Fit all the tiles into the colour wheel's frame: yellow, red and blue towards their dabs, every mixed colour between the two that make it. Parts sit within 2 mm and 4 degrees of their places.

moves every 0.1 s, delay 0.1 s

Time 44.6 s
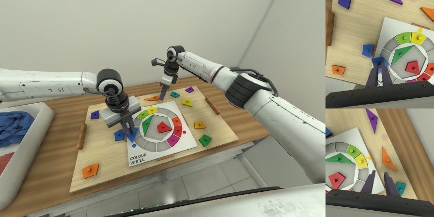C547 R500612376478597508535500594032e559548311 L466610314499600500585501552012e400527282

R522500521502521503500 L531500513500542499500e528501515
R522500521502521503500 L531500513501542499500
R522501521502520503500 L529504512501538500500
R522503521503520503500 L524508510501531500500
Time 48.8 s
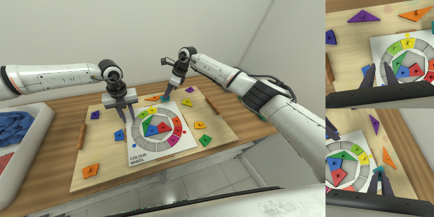C547 R498609368466594504509500600012e571552309 L450612333500600501591500542032e398529281

R467500457500458500500 L445500517500466500500
R468499457500458500500 L445500517500466500500
R468500457499459500500 L446501518500466500500
R468501457499459500500 L446502518500466501500
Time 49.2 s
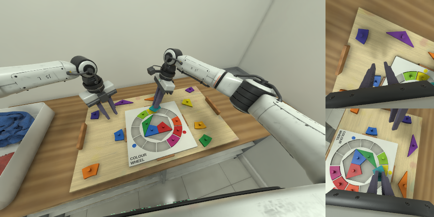C547 R484609348471594482448500585012e559552310 L426612341501600500557500582032e390530276

R468500457500459500500 L446503517500466501500
R468500457500459500500 L452504515500470500500e498502498
R469502459500460500500 L459505513501474500500
R474506465500466500500 L471504510501482501500
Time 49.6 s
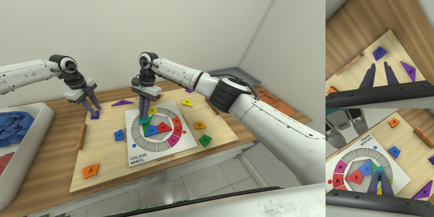C547 R470610329487594468408500538012e541550308 L405614347501600500513500599032e389532275

R480510472500473500500 L482502506500489501500
R487513482500483501500 L493500503
R493514491500491501500
R498511497 L500500500
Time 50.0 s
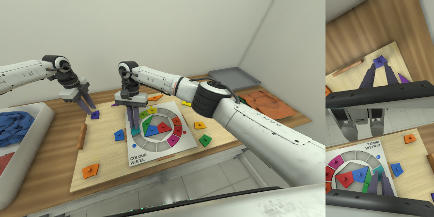C547 R464615320496594466400500510012e530551304 L400614349500600500503500600032e390533275

R499507500
hold
R500501500
hold
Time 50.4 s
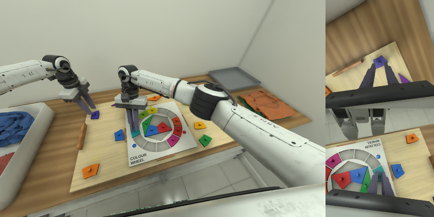C547 R463617320496594466400500510012e530552304 L400614349500600500503500600032e390533275

hold
R500501500500502500500 L500506501
R500503500500505499500 L500513501
R500505501 L500516500
R500505501500501500500 L500516500
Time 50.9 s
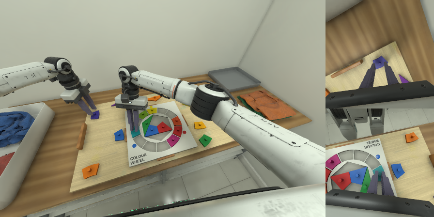C547 R463618320496594466401500514012e531552304 L400618349500600500503500600032e390535276

R500505500 L500512500
R500504500 L500507500
hold
hold
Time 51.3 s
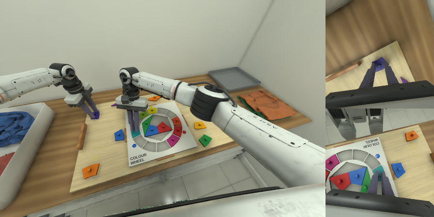C547 R463619320495594466401500514012e531553304 L400622349500600500503500600032e391537276

hold
R500498500
R501492501500501500500
R503484505500504500500 L500500500
R508479510500509500500
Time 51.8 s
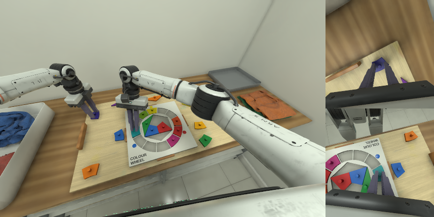C547 R464617321495594466401500516012e531552304 L400622349500600500503500600032e391537276

R515481519500519500500
R522486529500527500500
R527493536499534501500
R530498541500539501500
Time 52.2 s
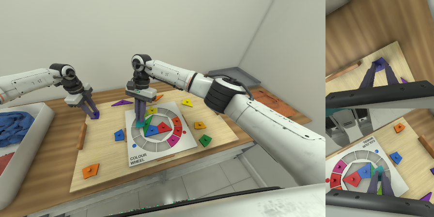C547 R473609333482594471415500553012e546550309 L400622349500600500503500600032e391537276

R532500543500540500500
R532500543500540500500
R532500543500540500500e532505499
R532500544500540500500
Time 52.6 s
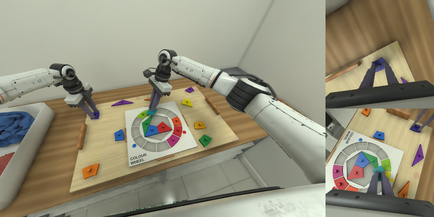C547 R487609352468594487462500592012e563552310 L400622349500600500503500600032e391537276

R532500544500541500500
R532500543501541500500
R532500543501540500500
R533500543500540500500
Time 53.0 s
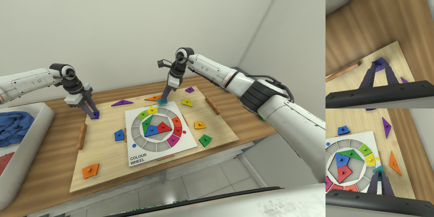C547 R501609372466594508523500597012e572552309 L400622349500600500503500600032e391537276

R533500544500540499500
R531502542501539499500
R526506536501534500500
R522511528501527500500
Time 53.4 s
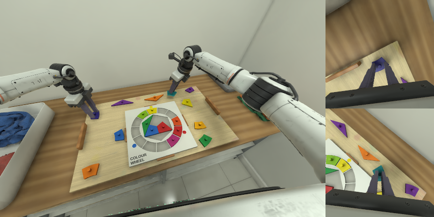C547 R515610390476594525573500569012e571550309 L400622349500600500503500600032e391537276

R514515518501517499500
R507516509500509499500
R502513504
R500509501
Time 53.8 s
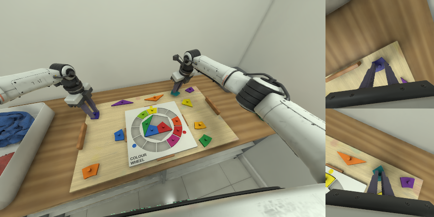C547 R519617395481594528583500555000e567551310 L400622349500600500503500600032e391537276

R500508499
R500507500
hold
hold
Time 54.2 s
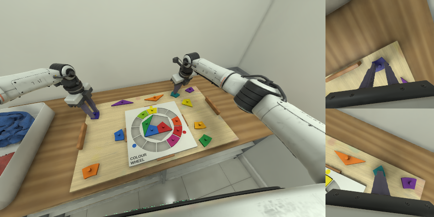C547 R519619395481594529583500555000e566552310 L400622349500600500503500600032e391537276

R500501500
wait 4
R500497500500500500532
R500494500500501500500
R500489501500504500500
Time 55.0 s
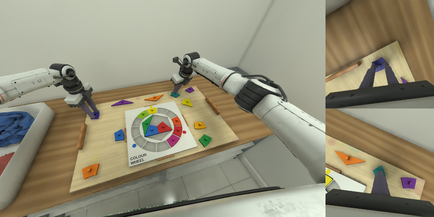C547 R519618395482594529584500555000e567551310 L400622349500600500503500600032e391537276

R500487501500509500500
R500489501500518500500
R501494500500526500500
R500500500500530500500
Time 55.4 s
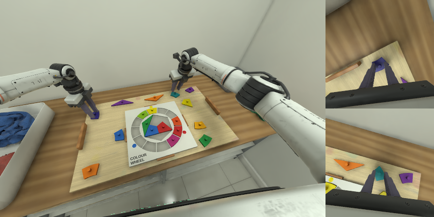C547 R519613396490594532595500531032e566549310 L400622349500600500503500600032e391537276

R500504500500529500500
R500504501500521500500
R500502501500513500500
R501501500500507500500
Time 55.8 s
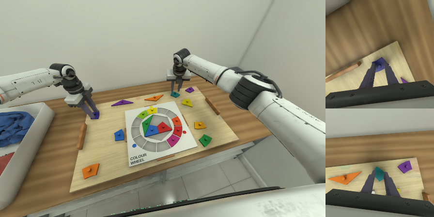C547 R519615396501594534600500499032e561549310 L400622349500600500503500600032e391537276

hold
hold
R500505500
R499511500
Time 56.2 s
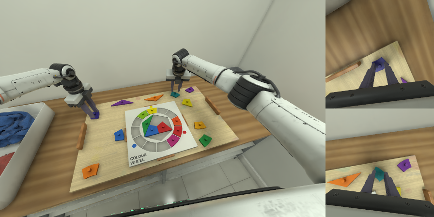C547 R519615396501594534600500497032e560549310 L400622349500600500503500600032e391537276

R499514500
R500514500
R500510500
R500506500
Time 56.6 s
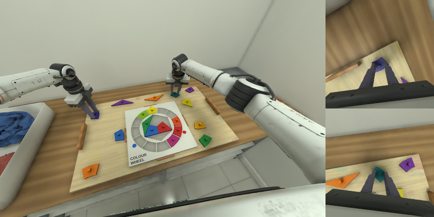C547 R519621396501594534600500497032e559552310 L400622349500600500503500600032e391537276

hold
hold
hold
R500500500500499500468
hold
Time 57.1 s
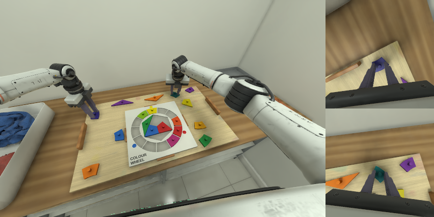C547 R519622396501594534600500497032e559552310 L400622349500600500503500600032e391537276

hold
hold
hold
hold
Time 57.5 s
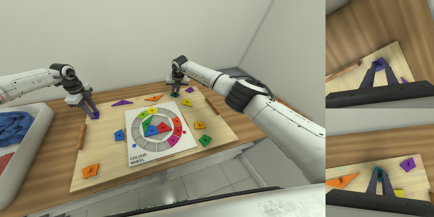C547 R519622396501594534600500498012e559552310 L400622349500600500503500600032e391537276

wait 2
R500497500
R500491500
R498484497500498500500
R495477493500494500500
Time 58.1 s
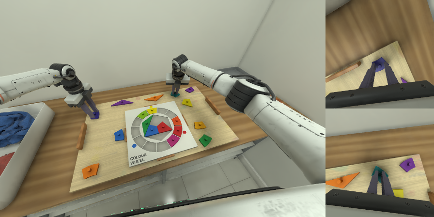C547 R519619395501594534600500498012e561551310 L400622349500600500503500600032e391537276

R489477485500486501500
R482482475500477500500
R475489466499469500500
R469496460499464500500
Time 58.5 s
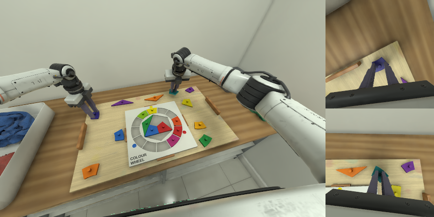C547 R513610387492594534597499525012e571549309 L400622349500600500503500600032e391537276

R467500457499461500500
R467501456499459500500
R467500457499459501500
R466500456499459501500
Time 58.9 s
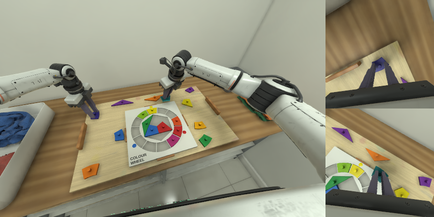C547 R499610368475594523566499575012e576552308 L400622349500600500503500600032e391537276

R466500456499459500500
R467500456500460500500
R467500456500460500500
R468501457499459500500
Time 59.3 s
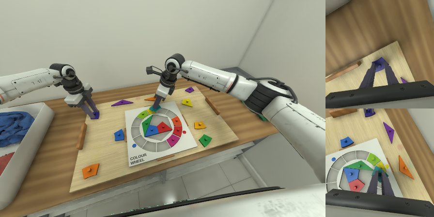C547 R484609348466594504510499600012e571553309 L400622349500600500503500600032e391537276

R468501457499459500500
R468501457500460500500
R471503461500464500500
R476508467500470500500
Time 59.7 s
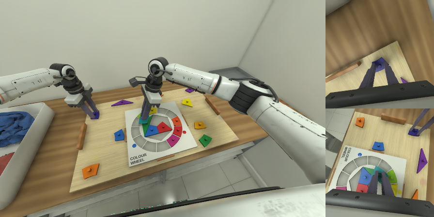C547 R470610329471594483450500587012e556553309 L400622349500600500503500600032e391537276

R483512477500478500500
R490515487500487500500
R495513494500494501500
R499509498
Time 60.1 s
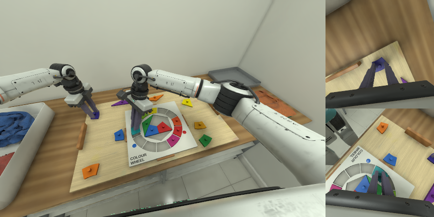C547 R464615320477594475427501569012e549555308 L400622349500600500503500600032e391537276

R500505500
hold
hold
hold
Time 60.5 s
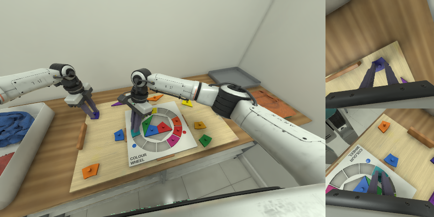C547 R463617320476594475427500568012e549556308 L400622349500600500503500600032e391537276

R500502500
R500503500
R500505501
R500505501
R500505500
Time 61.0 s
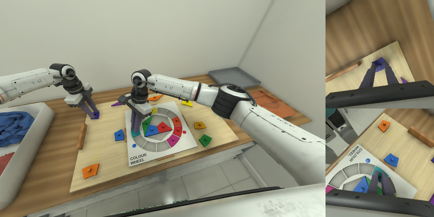C547 R463619320476594475427500568012e549557308 L400622349500600500503500600032e391537276

R500505500
hold
hold
hold
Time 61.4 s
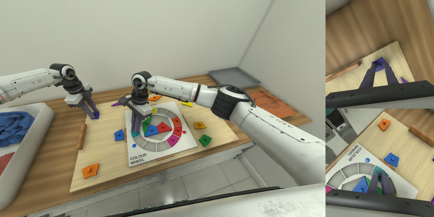C547 R463620320476594475427500568012e549557308 L400622349500600500503500600032e391537276

R500501500500500500520 L500500500500500500468
hold
hold
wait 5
R500498500 L500497500
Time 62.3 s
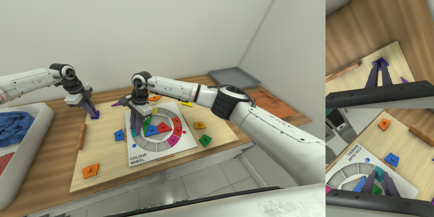C547 R463620320476594475427500568032e549557308 L400622349500600500503500600012e391537276

R500494500 L500491500
R503489500500502500500 L503484498500502500500
R508484501501505499500 L509477495500507500500
R517484502502512498500 L520477489500514500500
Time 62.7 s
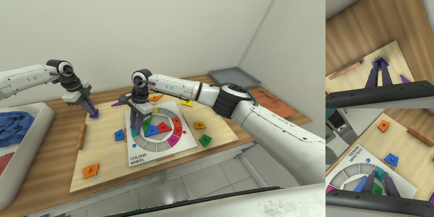C547 R465616320476594476430500571032e551555308 L401616348500600500508500600012e389533275

R528487504502519497500 L533481482500523500500
R537492505502525497500 L544489475499531500500
R543497506502530496500e547502496 L551495470499537500500
R547500506501533495500 L555499468499540500500
